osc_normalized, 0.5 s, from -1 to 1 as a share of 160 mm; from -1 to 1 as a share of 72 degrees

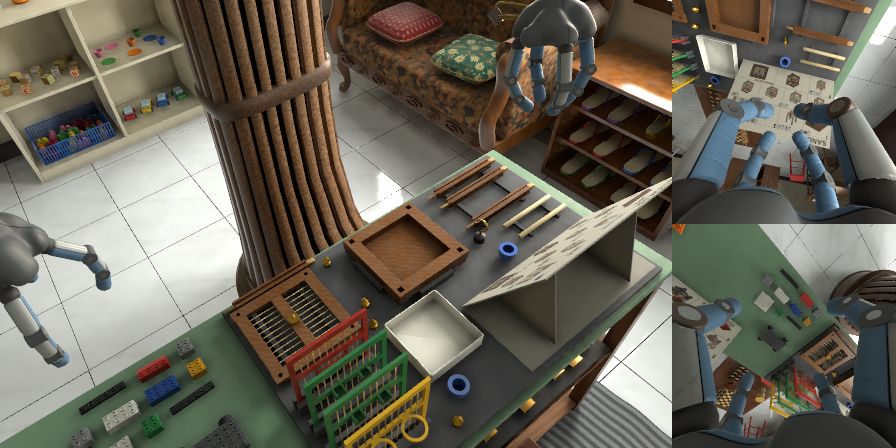R 449 -676 377, 0 0 -100, 0 100 0, 158, tips 0 -89 178, 88 0 179, 0 88 179, -88 0 179. L 605 225 416, 23 -8 -97, -81 54 -24, 46, tips 0 33 179, 33 0 179, 0 -33 179, -33 0 179. Base. Camera 1054 -528 973, -58 35 -73, 58 81 -7

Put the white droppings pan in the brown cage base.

[0.000, 0.000, 0.000, 0.000, 0.000, 0.000, -0.62, 0.000, 0.000, 0.000, 0.000, 0.000, 0.000, 0.000, 0.000, 0.000, 0.000, 0.000, 0.000, -0.354, 0.409, -0.196, 0.055, 0.071, -0.084, 0.53, 0.000, 0.000, 0.000, 0.000, 0.000, 0.000, 0.000, 0.000, 0.000, 0.000, 0.000, 0.000, 0.000, 0.000, 0.000]
